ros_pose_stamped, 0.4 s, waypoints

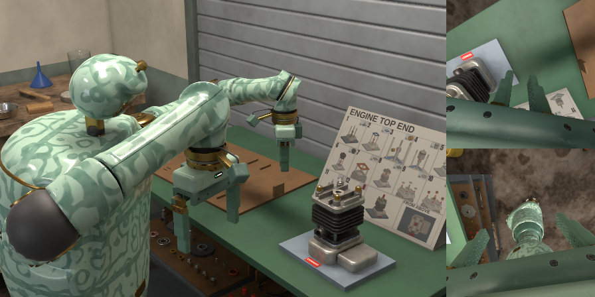R 400 -231 346, 0 0 -100, -44 -90 0, 110. L 432 363 208, 1 -1 -100, -23 97 -1, 24. Base. Camera 647 -1035 833, -24 89 -38, 97 25 -3
right_pose: {position: {x: 0.3997, y: -0.2309, z: 0.3455}, orientation: {x: 0.974, y: -0.226, z: -0.001, w: 0.000}}
right_gripper: {position: 0.1100}
left_pose: {position: {x: 0.4317, y: 0.3631, z: 0.2078}, orientation: {x: -0.116, y: 0.993, z: -0.003, w: 0.006}}
left_gripper: {position: 0.0243}
base: {forward: 0.0000, left: 0.0000, turn_left: 0.000}

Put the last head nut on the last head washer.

right_pose: {position: {x: 0.3997, y: -0.2310, z: 0.3455}, orientation: {x: 0.974, y: -0.226, z: 0.000, w: 0.001}}
left_pose: {position: {x: 0.3406, y: 0.4470, z: 0.1798}, orientation: {x: -0.337, y: 0.942, z: -0.002, w: -0.002}}
base: {forward: 0.0000, left: -0.0001, turn_left: 0.000}
